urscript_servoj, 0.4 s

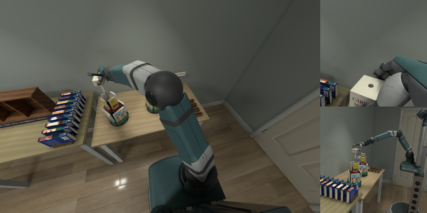R joints -36 30 84 4 43, 644 459 456, 17 63 -76, 97 3 24, 54, tips 16 10 124, 22 81 125, 5 78 125. Torso joints 646. Base. Head -9 50. Camera 16 161 873, 63 -10 -77, -16 -99 0
servoj([-0.6209, 0.5200, 1.4617, 0.0675, 0.7454])
rq_move(111)
set_thumb([0.016, 0.010, 0.124])
set_index([0.022, 0.081, 0.125])
set_middle([0.005, 0.078, 0.125])
set_torso([0.646])
set_base([0.000, 0.000, 0.0000])
set_head([-0.1577, 0.8783])

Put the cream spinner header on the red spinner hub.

servoj([-0.6231, 0.5296, 1.4758, 0.0457, 0.7477])
rq_move(150)
set_thumb([0.017, 0.027, 0.122])
set_index([0.021, 0.071, 0.124])
set_middle([0.004, 0.072, 0.123])
set_head([-0.1556, 0.8783])
